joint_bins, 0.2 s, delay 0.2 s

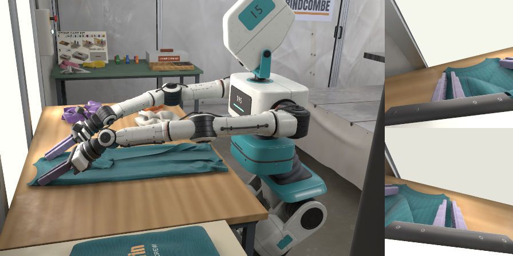R joints 88 3 -105 28 -109 28 38, 853 -102 19, 84 11 -53, 14 -99 1, 15. L joints 90 -1 -119 24 -91 25 34, 854 93 20, 83 -12 -54, -14 -99 0, 15. Torso joints 193. Base. Camera 688 1273 606, -26 -91 -34, -96 26 3

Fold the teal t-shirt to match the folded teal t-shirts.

129 129 127 132 125 129 133 15 127 126 129 126 129 128 127 16 128 128 128 128
